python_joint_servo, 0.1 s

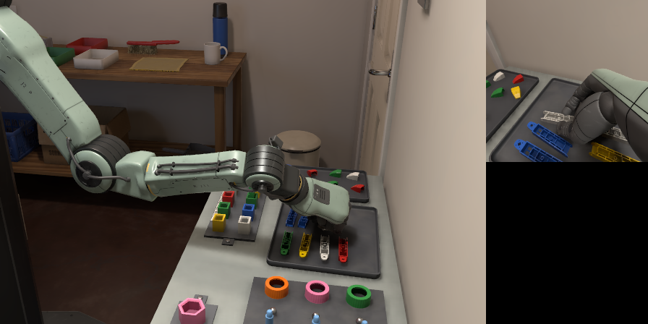R joints -12 30 73 35 -69 0, 706 300 23, -21 52 -83, 93 36 -1, 3, tips 20 40 148, 21 71 150, 8 52 87, -13 48 78. Torso joints 563. Base. Camera 1019 -648 617, -43 80 -42, 88 48 1
arm.servo_j([-0.212, 0.526, 1.270, 0.606, -1.205, 0.003])
arm.gripper.move(0.003)
arm.move_thumb(0.020, 0.040, 0.148)
arm.move_index(0.021, 0.071, 0.150)
arm.move_middle(0.008, 0.052, 0.087)
arm.move_ring(-0.013, 0.048, 0.078)
torso.move(0.563)
base.move(0.000, 0.000, 0.000)

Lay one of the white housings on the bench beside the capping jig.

arm.servo_j([-0.217, 0.543, 1.320, 0.578, -1.285, -0.029])
arm.gripper.move(0.000)
arm.move_thumb(0.021, 0.050, 0.145)
arm.move_index(0.023, 0.063, 0.147)
arm.move_middle(0.008, 0.052, 0.083)
arm.move_ring(-0.013, 0.048, 0.075)
base.move(0.000, 0.000, -0.001)
